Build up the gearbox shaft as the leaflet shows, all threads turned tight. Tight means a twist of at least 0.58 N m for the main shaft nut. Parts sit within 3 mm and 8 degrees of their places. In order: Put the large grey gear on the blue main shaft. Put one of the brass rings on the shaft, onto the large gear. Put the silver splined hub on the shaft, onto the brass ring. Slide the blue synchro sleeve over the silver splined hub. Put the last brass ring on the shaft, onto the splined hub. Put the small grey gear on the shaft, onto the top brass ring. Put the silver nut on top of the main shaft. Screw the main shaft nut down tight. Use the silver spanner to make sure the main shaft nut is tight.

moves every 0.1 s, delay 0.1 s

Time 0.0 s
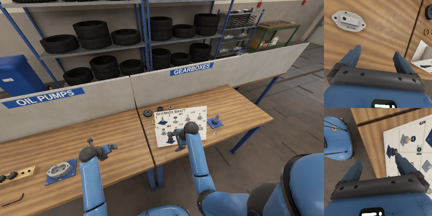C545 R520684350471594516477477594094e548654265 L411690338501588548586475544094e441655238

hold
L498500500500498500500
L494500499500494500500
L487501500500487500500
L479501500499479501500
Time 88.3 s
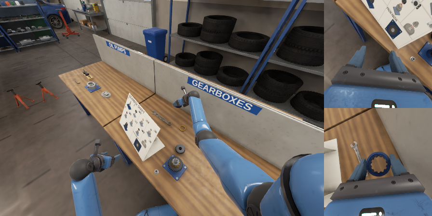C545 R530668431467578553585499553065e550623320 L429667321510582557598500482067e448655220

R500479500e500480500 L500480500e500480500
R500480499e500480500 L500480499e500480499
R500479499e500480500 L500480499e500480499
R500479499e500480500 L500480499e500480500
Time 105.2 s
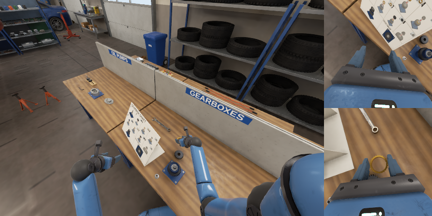C545 R532709369472578556590500544052e550655257 L429669321510582557598500482067e449654220

R485479453500493501500
R485480452500493501500
R485481451500492500500
R484483451500490500500
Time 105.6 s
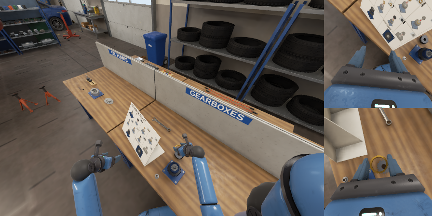C545 R526699349467578553585500553052e551655237 L429669321510582557598500482067e449654220

R485486451499490501500
R487493457499491501500
R489501465500492500500
R492510479500494500500
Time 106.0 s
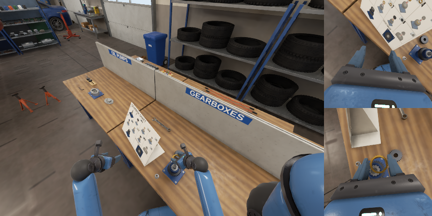C545 R520693328460578548577500564052e554650220 L429669321510582557598500482067e449654220

R497517491
R499521498
R500523500
R500521500
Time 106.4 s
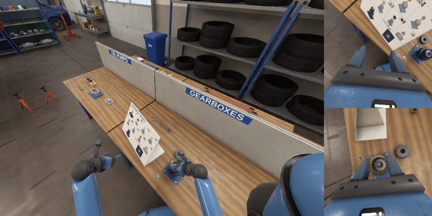C545 R518700322458578546573500568052e555649216 L429669321510582557598500482067e449654220

R500516500
R500508499
hold
hold
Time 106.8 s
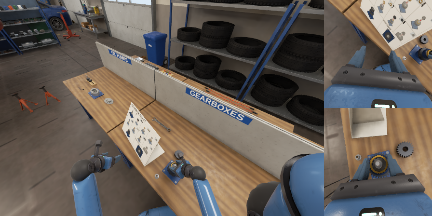C545 R518707322457578546573500568052e555649217 L429669321510582557598500482067e449654220

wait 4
R500500500
R501500501
R501501501
R500504500
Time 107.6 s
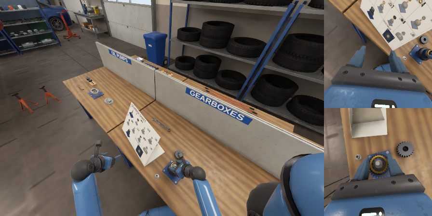C545 R518707322458578546573500568052e555649217 L429669321510582557598500482067e449654220

R500505500
R500503500
R500502500
hold
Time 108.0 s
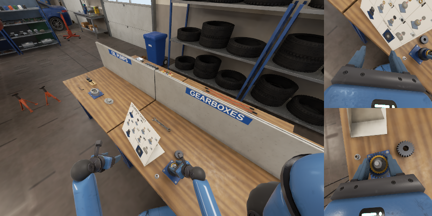C545 R518709322458578546573500568052e555649217 L429669321510582557598500482067e449654220

hold
R500501499500500500516
hold
hold
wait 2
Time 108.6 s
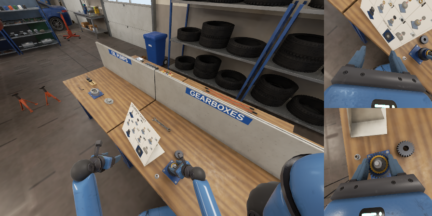C545 R518709322457578546573500568063e555649217 L429669321510582557598500482067e449654220

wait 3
R500500500500500500460
R500500500500500500460
R500499500500500500460
R500499500500500500460
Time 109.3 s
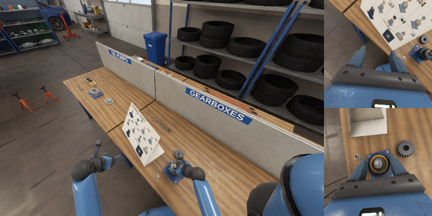C545 R518709322457578546573500568064e555649217 L429669321510582557598500482067e449654220

R499501499500500501460
R499500499500500501460
R499500499500500500460
hold
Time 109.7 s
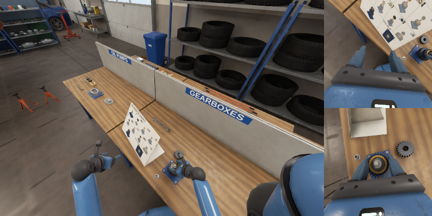C545 R518709322457578546574500568057e555649217 L429669321510582557598500482067e448654220

hold
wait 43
R498500498
hold
R498501498499499500511
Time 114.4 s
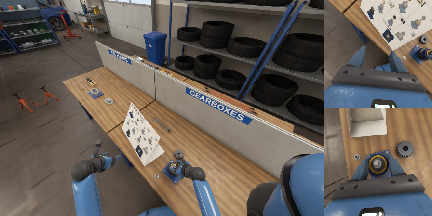C545 R518709322458578547574500568057e555649217 L429669321510582557598500482067e448654220

hold
hold
hold
R499500499
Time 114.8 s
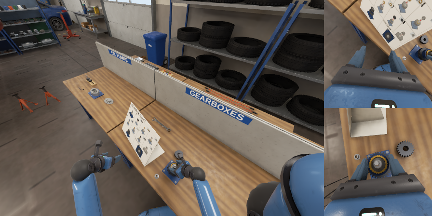C545 R518709322457578546573500568066e555649217 L429669321510582557598500482067e448654220

hold
hold
hold
hold
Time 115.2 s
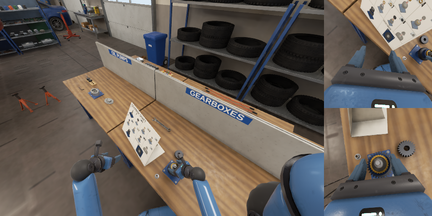C545 R518709322457578546573500568068e555649217 L429669321510582557598500482067e449654220

R500493500
R500485501
R500481507
R500479516
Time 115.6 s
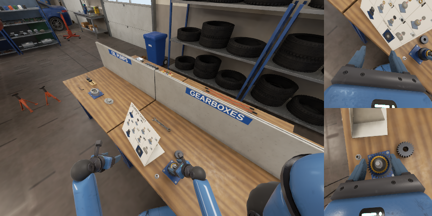C545 R518706322457578546573500568068e555649217 L429669321510582557598500482067e449654220

R501483531498499498500
R503491544497499497517
R506501550497499498500
R510510548497498498500
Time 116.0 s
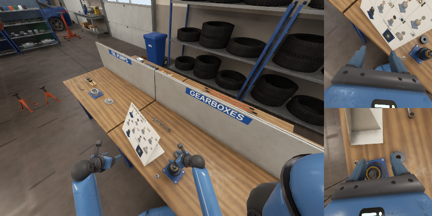C545 R518699332458579544572500569068e552653230 L429668321510582557598500482067e449654220

R515519538498499497500
R518525525498500497500
R519531510498500498500
R519533499499500498500
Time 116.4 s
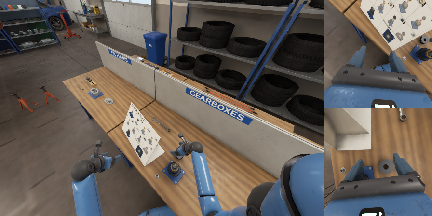C545 R524707351461583539571500570085e550655248 L429669321510582556598500482067e449654219

R513527495
R506518496500499499500
R501509498
R500502500
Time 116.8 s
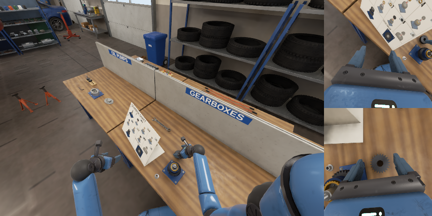C545 R530719351462584538570500571085e550655250 L429669321510582557598500482067e448654220

hold
hold
hold
R500506501
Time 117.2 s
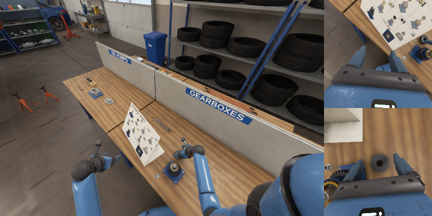C545 R530719351462584538570500571085e550655250 L429669321510582557598500482067e449654220

R500514502
R500520502
R500523501
R500517501
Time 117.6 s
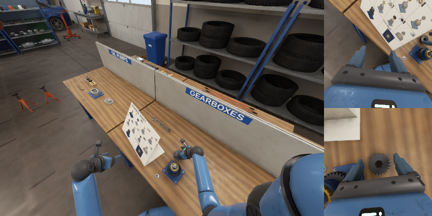C545 R530726352462584538570500571085e550655252 L429669321510582557598500482067e449654220

R500509500
R500504499
hold
hold
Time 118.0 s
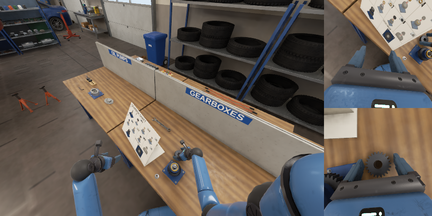C545 R530730352462584538570500571085e550655254 L429669321510582557598500482067e449654220

R500500500500500500460
R500500500500500500460
R500499500500500500460
R500499500500500500460
R500500500500500500460
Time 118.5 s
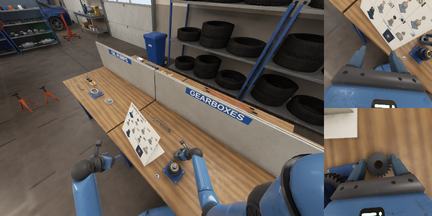C545 R530730352462584538570500571069e550655254 L429669321510582557598500482067e449654220

R500500500500500500490
R500500500500500500490
R500500500500500500490
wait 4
R500494500
R500486500500501500500
R499474499500502500500
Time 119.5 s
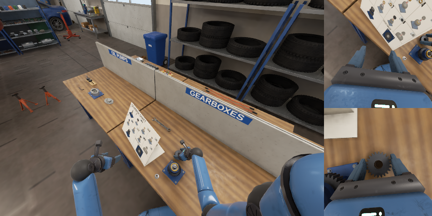C545 R530729352462584538570500571069e550655253 L429669321510582557598500482067e449654220

R499462496500503500500
R497455492500504500500
R495453487500504500500
R492454481501503501500
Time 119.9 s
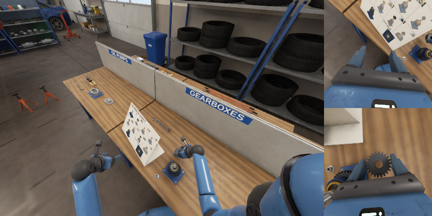C545 R529715350464585539574500568069e550655247 L429669321510582556598500482067e448654219

R490457477501503501500
R488462472
R486467467500500500500
R485475463500498500500
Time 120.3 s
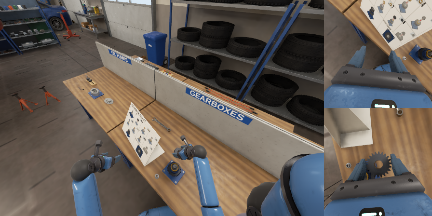C545 R525696340465584541576500564069e551654236 L429669321510582557598500482067e449654220

R485485463500497500500
R487497470500497500500
R491508479500497501500
R495517489500498501500
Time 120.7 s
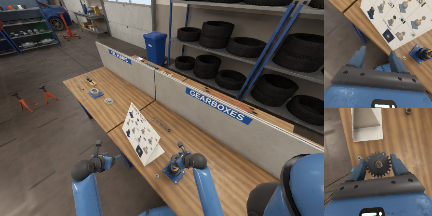C545 R519690325465585540574499567069e555651224 L429669321510582557598500482067e449654220

R498520497
R500518499
R501513499
R501506499
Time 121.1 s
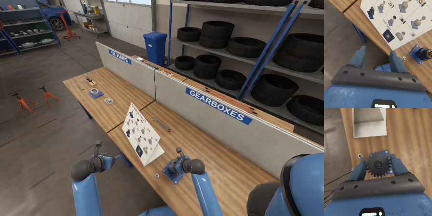C545 R518698322463584539573500568069e556650221 L429669321510582556598500482067e449654219

R500500499
hold
hold
hold
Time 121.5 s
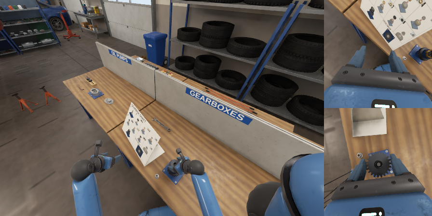C545 R518700322463584539573500568069e556650221 L429669321510582557598500482067e449654220

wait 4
R500501500
R500503500
R500504499
R500504499500500502500
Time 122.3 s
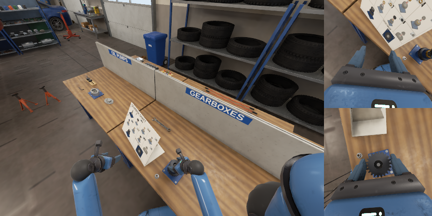C545 R518701322463584539573500568069e556650221 L429669321510582557598500482067e449654220

R500504500499500503500
R499504500
R498504499
R499503499
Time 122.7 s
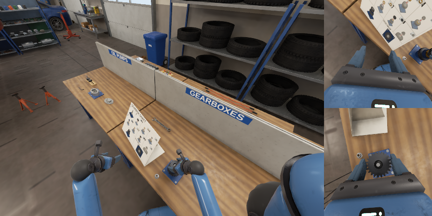C545 R518704322462584539573502568069e556650221 L429669321510582557598500482067e448654220

R499504499500500501500
R499505499
R499504499
R499504499
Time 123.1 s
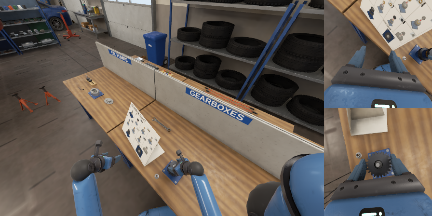C545 R518706322461584539573502568069e556650221 L429669321510582557598500482067e448654220

R499503499
hold
hold
R500499500500500500500
hold
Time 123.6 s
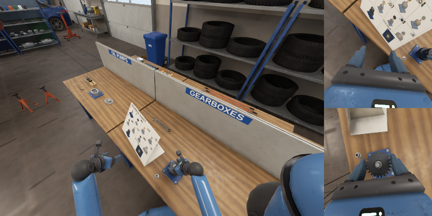C545 R518707322461583539573502568069e556650221 L429669321510582557598500482067e448654220

hold
hold
R500500500500500500515
hold
hold
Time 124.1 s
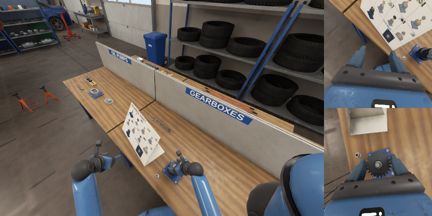C545 R518707322461583539573502568069e556650221 L429669321510582557598500482067e449654220

hold
hold
hold
R500494498 L505503499500502500500
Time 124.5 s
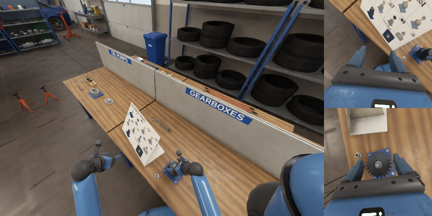C545 R518707322461583539573502568084e556650221 L429669321510582557598500482067e449654220

R502487497 L511508499500504500500
R510479500500503501500 L519515498500508500500
R519473506500507501500 L527521497499512500500
R530473515500512500500 L533526496499515500500
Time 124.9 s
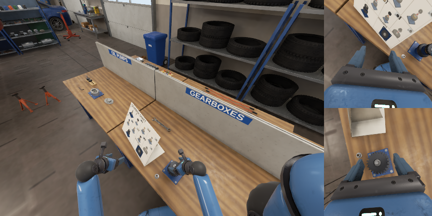C545 R521700322462583541576502565084e555650219 L435674320515582555596500473067e449654217

R539476523500516500500 L535527496499517500500
R545481527501518500500 L535528496499517500500
R548486527501518499500 L534527497499517500500
R550490526501517499500 L533527496499517500500
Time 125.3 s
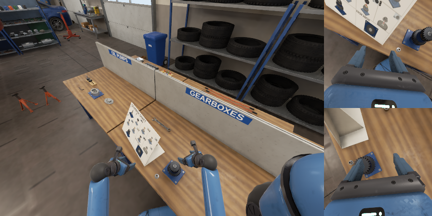C545 R539690332473583549589502545084e548651223 L451686319528583548586500450067e447653213

R551494524501517499500 L533526496499517501462
R552499522500517499500 L533526495499517501500
R553505519500516499500 L533527495500517500500
R552513515501515499500 L533528495499517500500
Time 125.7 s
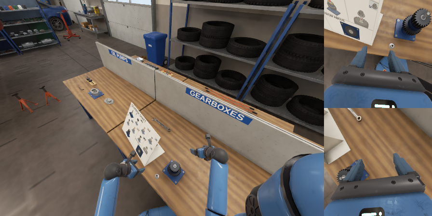C545 R561688342486583555598501522084e545654234 L466698317538584538570500429053e444654214

R548520511501513499500 L534528496499517500500
R537528507500510499500 L534528496500517501500
R526533503500507499500 L534530494499516501500
R514528501501504499500 L532529495499515500500
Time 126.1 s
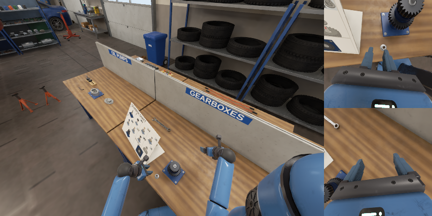C545 R580699346497582557600501505084e546655241 L481711315545585526549500413029e442654219

R505518500 L528526496500513500500
R501509499 L519519497500508500500
L511511498500504500500
R499500500 L505505499500502500500
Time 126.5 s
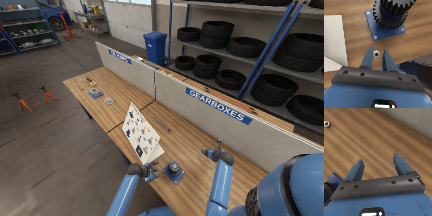C545 R582706346498582558600500502084e546655242 L492722313549585518535500406029e442655227

hold
hold
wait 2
L499505500
L499511500
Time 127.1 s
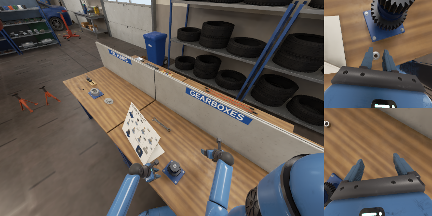C545 R582706347499582558600500502084e546655242 L492723313549586517534500406029e442655228

L499518501
L500521501
L500516500
L500508500
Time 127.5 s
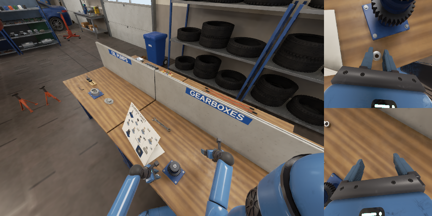C545 R582706347499582558600500502084e546655242 L492730313549585517534500406029e443655230

hold
L500500500
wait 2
L500500500500500500470
hold
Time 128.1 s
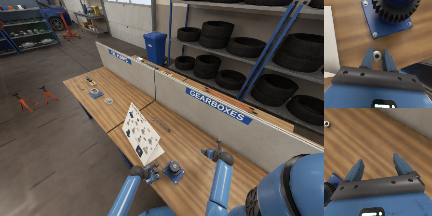C545 R582706347499582558600500502084e546655242 L492732313549586517534500406029e443655230

hold
L500499500
hold
hold
hold
